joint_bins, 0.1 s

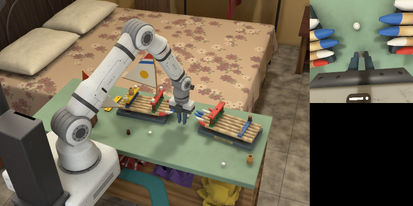R joints 19 50 101 0 29 -20, 576 -178 37, 1 0 -100, 0 -100 0, 15. Torso joints 568. Camera -648 -779 1154, 69 42 -59, 48 -87 -6

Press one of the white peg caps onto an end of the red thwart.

134 123 124 128 136 124 0 128
